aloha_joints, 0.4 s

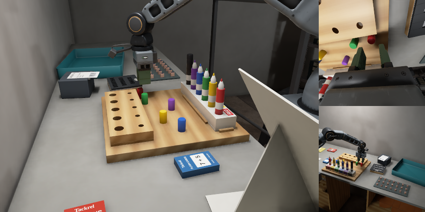R joints 34 49 73 0 59 -37, 530 -311 96, -1 1 -100, 7 -100 -1, 36. Torso joints 464. Base. Camera 610 550 386, -14 -90 -42, -99 16 -2
[0.585, 0.849, 1.270, 0.002, 1.030, -0.654, 0.39, 0.464, 0.000, 0.000, 0.000]

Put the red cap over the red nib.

[0.584, 0.877, 1.257, 0.003, 1.008, -0.653, 0.39, 0.464, 0.000, 0.000, 0.000]
